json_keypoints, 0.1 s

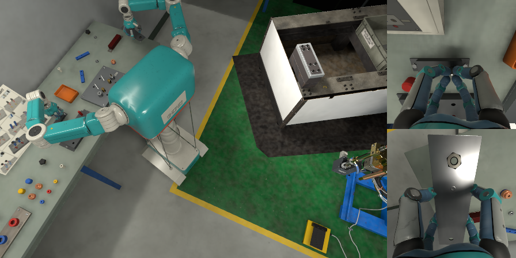R 497 -300 140, -1 0 -100, 72 70 -1, 53, tips 0 -35 123, 34 0 122, 0 32 122, -31 0 122. L 493 412 41, 0 -1 -100, 86 -51 0, 11, tips 0 13 122, 11 0 121, 0 -12 121, -10 0 121. Base. Camera -574 390 1298, 25 -31 -92, -79 -62 -1
{"right": {"points": [498.5, -299.7, 259.9, 471.1, -325.0, 140.2, 523.3, -274.1, 139.6], "thumb": [0.0, -34.6, 122.5], "index": [33.5, 0.0, 122.1], "middle": [0.0, 31.6, 122.2], "ring": [-31.1, 0.0, 122.5]}, "left": {"points": [493.9, 413.2, 161.1, 506.8, 404.4, 41.1, 480.0, 420.2, 41.1], "thumb": [0.0, 12.5, 121.7], "index": [10.6, 0.0, 120.7], "middle": [0.0, -12.0, 121.1], "ring": [-10.0, 0.0, 120.9]}, "base": [0.0, 0.0, 0.000]}

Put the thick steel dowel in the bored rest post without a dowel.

{"right": {"points": [498.4, -299.7, 260.4, 476.4, -319.8, 140.6, 517.8, -279.4, 140.2], "thumb": [0.0, -29.3, 121.5], "index": [27.6, -3.0, 121.1], "middle": [3.0, 29.6, 121.6], "ring": [-29.5, -3.0, 122.1]}, "left": {"points": [493.4, 413.1, 154.4, 508.1, 403.3, 34.5, 478.1, 421.1, 34.4], "thumb": [0.0, 12.4, 122.9], "index": [12.6, 0.0, 122.9], "middle": [0.0, -12.9, 123.3], "ring": [-12.4, 0.0, 123.0]}}
